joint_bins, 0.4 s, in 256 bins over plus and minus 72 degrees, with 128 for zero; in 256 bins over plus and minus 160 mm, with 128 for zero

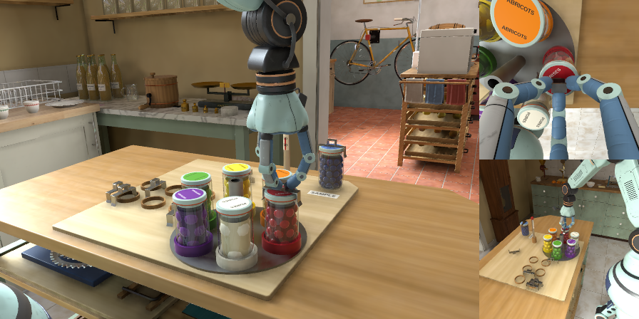R joints 31 23 108 5 42 86, 414 -239 133, 5 -1 -100, -49 -87 -2, 14, tips 0 -18 146, 16 9 146, -8 4 143. Torso joints 318. Base. Camera -143 -511 366, 81 51 -30, 52 -85 -4

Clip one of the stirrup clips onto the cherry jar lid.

128 128 128 128 127 131 0 129 128 128 127 128 128 127 128 129 128 128 128 128
